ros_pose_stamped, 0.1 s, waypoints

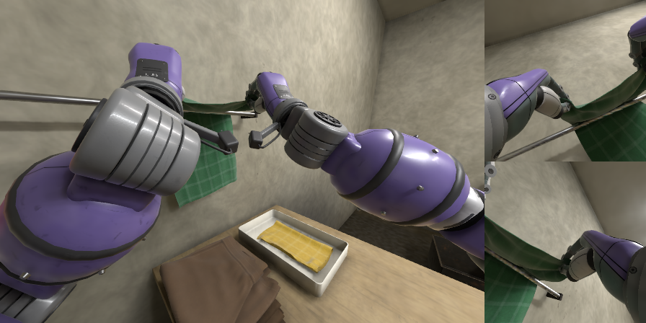R 642 -24 534, 93 34 -10, 10 3 99, 0, tips 19 46 121, 22 56 126, 4 48 123, -12 47 121. L 537 136 535, 93 34 -10, -10 -3 -99, 0, tips 17 -48 121, 22 -56 127, 4 -50 125, -12 -47 121. Base. Head 0 12. Camera 208 0 467, 98 0 -20, 0 -100 0
right_pose: {position: {x: 0.6423, y: -0.0243, z: 0.5336}, orientation: {x: 0.426, y: 0.609, z: 0.550, w: 0.382}}
right_gripper: {position: 0.0000}
right_thumb: {thumb_x: 0.0189, thumb_y: 0.0457, thumb_z: 0.1213}
right_index: {index_x: 0.0224, index_y: 0.0563, index_z: 0.1264}
right_middle: {middle_x: 0.0044, middle_y: 0.0477, middle_z: 0.1225}
right_ring: {ring_x: -0.0122, ring_y: 0.0471, ring_z: 0.1212}
left_pose: {position: {x: 0.5375, y: 0.1364, z: 0.5348}, orientation: {x: -0.609, y: 0.426, z: -0.383, w: 0.549}}
left_gripper: {position: 0.0000}
left_thumb: {thumb_x: 0.0171, thumb_y: -0.0478, thumb_z: 0.1214}
left_index: {index_x: 0.0221, index_y: -0.0561, index_z: 0.1268}
left_middle: {middle_x: 0.0044, middle_y: -0.0501, middle_z: 0.1247}
left_ring: {ring_x: -0.0125, ring_y: -0.0470, ring_z: 0.1212}
base: {forward: 0.0000, left: 0.0000, turn_left: 0.000}
head: {pan: 0.000, tilt: 0.201}

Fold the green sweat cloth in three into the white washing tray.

right_pose: {position: {x: 0.6397, y: -0.0236, z: 0.5341}, orientation: {x: 0.425, y: 0.608, z: 0.549, w: 0.383}}
right_thumb: {thumb_x: 0.0190, thumb_y: 0.0669, thumb_z: 0.1102}
right_index: {index_x: 0.0197, index_y: 0.0364, index_z: 0.1175}
right_middle: {middle_x: 0.0045, middle_y: 0.0451, middle_z: 0.1211}
right_ring: {ring_x: -0.0122, ring_y: 0.0470, ring_z: 0.1212}
left_pose: {position: {x: 0.5346, y: 0.1368, z: 0.5353}, orientation: {x: -0.607, y: 0.423, z: -0.385, w: 0.551}}
left_thumb: {thumb_x: 0.0189, thumb_y: -0.0684, thumb_z: 0.1103}
left_index: {index_x: 0.0194, index_y: -0.0338, index_z: 0.1171}
left_middle: {middle_x: 0.0049, middle_y: -0.0426, middle_z: 0.1204}
left_ring: {ring_x: -0.0125, ring_y: -0.0476, ring_z: 0.1212}
base: {forward: -0.0266, left: 0.0058, turn_left: -0.021}
